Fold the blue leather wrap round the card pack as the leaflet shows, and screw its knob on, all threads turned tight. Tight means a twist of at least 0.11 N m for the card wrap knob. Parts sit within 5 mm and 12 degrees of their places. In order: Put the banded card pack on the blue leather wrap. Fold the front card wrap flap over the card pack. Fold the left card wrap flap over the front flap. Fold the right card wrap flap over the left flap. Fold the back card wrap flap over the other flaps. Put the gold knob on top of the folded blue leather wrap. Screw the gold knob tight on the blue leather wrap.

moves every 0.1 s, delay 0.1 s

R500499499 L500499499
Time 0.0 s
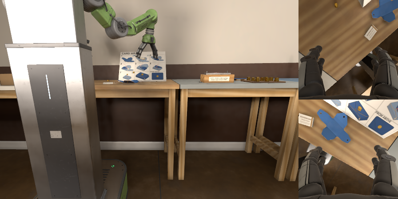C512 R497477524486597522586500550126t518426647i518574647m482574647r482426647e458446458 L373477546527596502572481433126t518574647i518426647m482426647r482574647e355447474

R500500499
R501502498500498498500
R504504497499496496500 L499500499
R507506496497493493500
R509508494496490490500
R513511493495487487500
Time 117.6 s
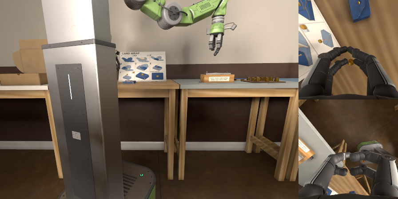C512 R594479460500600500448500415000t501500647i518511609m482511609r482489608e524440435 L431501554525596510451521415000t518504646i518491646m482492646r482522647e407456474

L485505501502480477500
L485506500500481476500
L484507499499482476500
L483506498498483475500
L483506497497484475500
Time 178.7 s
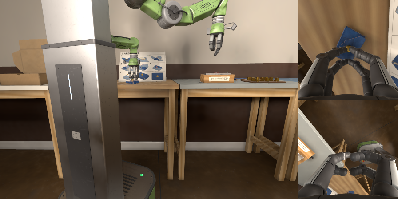C512 R594479460500600500448500415000t501500647i518511609m482511609r482489608e524439435 L472517534499600501532499595003t520509644i518490644m482495645r482504645e419447478

hold
L498502498t499482490i500529483m500531479
L498498498t499488494i500521489m500522486r500478486
L498495499500499500500t499501500i500504498m500502497r500499497
L499492501500497499500t499510503i500492502m500487501r500514501
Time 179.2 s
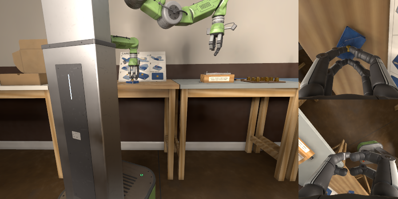C512 R594479460500600500448500415000t501500647i518511609m482511609r482489608e524439435 L472516533500600500533500594003t519509644i518490644m482494645r482504645e418447478

L500494502500489499500t499511503i500489503m500486502r500515502
L500497504500479500500t500509502i500489503
L500499506500467500500r500506501
L499499508500459500500t500501500
L498500507500455500500
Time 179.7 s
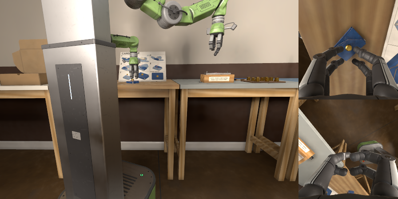C512 R594479460500600500448500415000t501500647i518511609m482511609r482489608e524439435 L472514535500600501503499600024t518520647i518480647m482481647r482519647e419445479

L497501506500458499500
L497503504500474499500
L498505501500490500500
L499505499
L499505499
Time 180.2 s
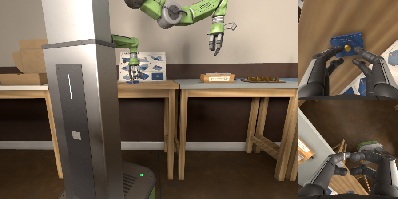C512 R594479460500600500448500415000t501500647i518511609m482511609r482489608e524439435 L471516538500600500449500586025t518521647i518480647m482480647r482520647e420444481

hold
hold
hold
Lt500495500i500506500m500505500r500494500
hold
L500500500t500495500i500506500m500505500r500494500
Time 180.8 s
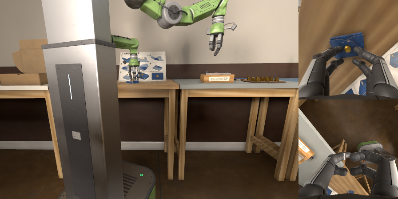C512 R594479460500600500448500415000t501500647i518511609m482511609r482489608e524439435 L471517538500600500449500586023t518519647i518481647m482481647r482519647e420444481

Lt500495500i500501500m500505500r500494500
Lt500499500m500505500r500494500
Li500500499m500505500r500494500
Lm500506500r500494500
Lm500505500r500495500
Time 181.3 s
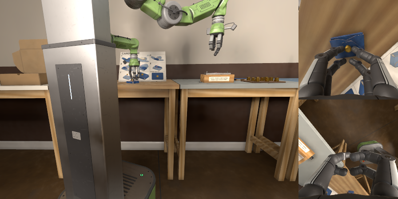C512 R594479460500600500448500415000t501500647i518511609m482511609r482489608e524439435 L472517538500600500449500586016t518515647i518483647m482489647r482509647e421444481

Lm500505500
Lt500490496i500514495m500513494r500487493
Lt500480491i500527487m500525484r500474483
Lt500474486i500536479m500533476r500466475
Lt500477488i500533482m500531479r500468478
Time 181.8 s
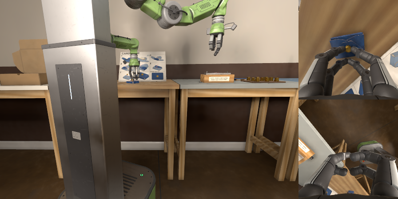C512 R594479460500600500448500415000t501500647i518511609m482511609r482489608e524439435 L472517538500600501449500586005t518510645i518488645m482494646r482504646e421444481

Lt500483491i500527485m500528482r500471481
Li500528484m500529481r500470480
Lt500482490i500529483m500530480r500469479
Lt500481490i500530482m500531479r500468478
Lt500480489i500531481m500532478r500467477
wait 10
L498503499
L498504499500502500500
L499505498500511500500
L500505496500521500500
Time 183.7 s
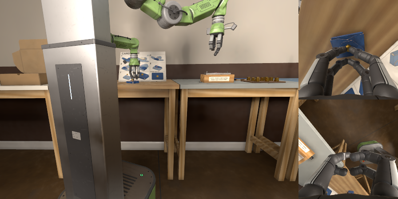C512 R594479460500600500448500415000t501500647i518511609m482511609r482489608e524439435 L472516538500600500451500587003t519508644i518489645m482494646r482504646e421444481

L499505494500532500500
L499506492500541500500
L497506492500546500500
L496505491500544499500
L496506494500528499500
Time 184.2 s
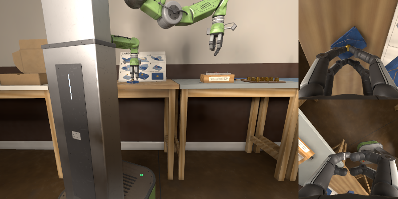C512 R594479460500600500448500415000t501500647i518511609m482511609r482489608e524439435 L473516536500600501515499599003t520508644i518490645m482494646r482504646e420446480

L497506497499511500500
L497506498499503500500
hold
L497505499499500500500t499481489
L498505500499493500500t499489494i500521489m500521487r500479486
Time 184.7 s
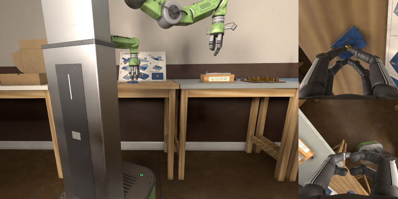C512 R594479460500600500448500415000t501500647i518511609m482511609r482489608e524439435 L472516535500600501531499595003t520508644i518489645m482494646r482504646e419446479

L498504500500487500500t499506500i500500498m500497497r500504497
L498501500500489499500t499518503i500484502m500480501r500522501
L498495500499494499500t499520503i500481503m500478502r500523502
L498486499t499518502i500482502
L496478496t500506501i500493501
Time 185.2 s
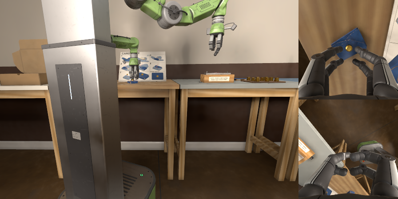C512 R594479460500600500448500415000t501500647i518511609m482511609r482489608e524439435 L472515535500600500516500599035t519526647i518476647m482477646r482523646e419446479

L489473487t500499500i500498500m500497500
L481470479e482496480
L475470474e478496476
L474470473
L475472474
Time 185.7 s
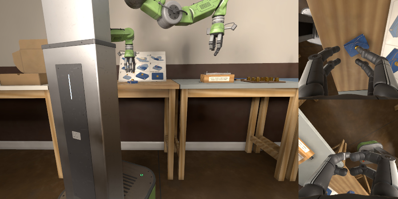C512 R594479460500600500448500415000t501500647i518511609m482511609r482489608e524439435 L464500526501600501516499599040t518528647i518471647m482472647r482528647e412443471

L478476477
L487485486
L495495494
hold
L499500500
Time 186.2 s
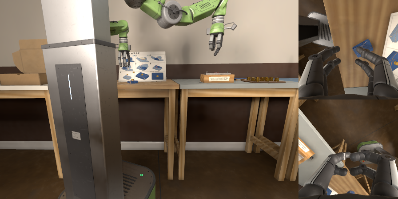C512 R594479460500600500448500415000t501500647i518511609m482511609r482489608e524439435 L457492519501600500516500599040t518528647i518471647m482472647r482528647e404439463

hold
hold
hold
hold
hold
hold
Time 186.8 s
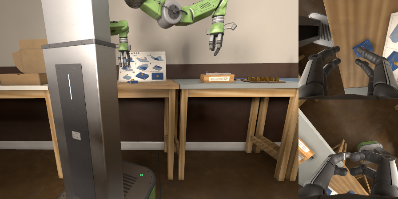C512 R594479460500600500448500415000t501500647i518511609m482511609r482489608e524439435 L457492519500600500516500599040t518528647i518471647m482472647r482528647e404439463

hold
hold
hold
hold
hold
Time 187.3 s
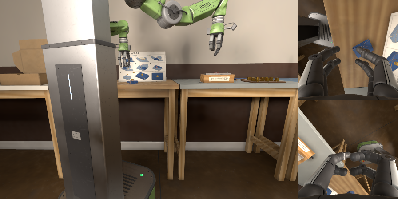C512 R594479460500600500448500415000t501500647i518511609m482511609r482489608e524439435 L457492519500600500516500599040t518528647i518471647m482472647r482528647e404439463

done
